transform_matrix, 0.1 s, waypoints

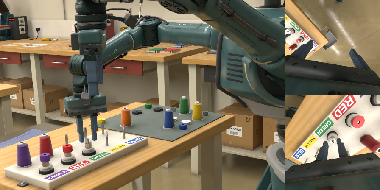R 513 -155 70, 0 0 -100, 93 38 0, 27. L 448 130 280, 0 0 -100, 0 100 0, 110. Base. Camera 339 1143 479, 1 -98 -22, -100 0 -5
right matrix: -0.375 0.927 0.003 0.513 0.927 0.375 0.002 -0.155 0.001 0.003 -1.000 0.070; gripper: 0.027
left matrix: -1.000 0.000 0.000 0.448 0.000 1.000 0.000 0.130 0.000 0.000 -1.000 0.280; gripper: 0.110
base: 0.000 0.000 0.000

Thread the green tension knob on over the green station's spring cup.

right matrix: -0.373 0.928 0.002 0.492 0.928 0.373 0.005 -0.223 0.004 0.004 -1.000 0.098; gripper: 0.030
